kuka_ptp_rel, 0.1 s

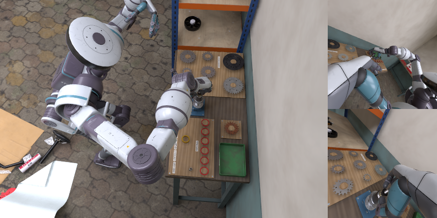R joints 152 38 -107 125 75 -56 59, 639 31 947, 0 -1 -100, 81 58 0, 16, tips 25 33 133, 26 84 135, 8 55 98. L joints 35 55 60 141 141 -87 73, 296 269 1151, -40 -86 -31, -92 35 19, 119, tips 21 14 152, 30 -130 154, 6 -130 154. Torso joints 274. Base. Camera 604 -827 2341, -9 47 -88, 99 14 -2

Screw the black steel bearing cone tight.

R: PTP_REL {A1 -1.37, A2 0.72, A3 0.99, A4 -1.61, A5 5.51, A6 2.37, A7 -11.63}
R: GRIP(16.3)
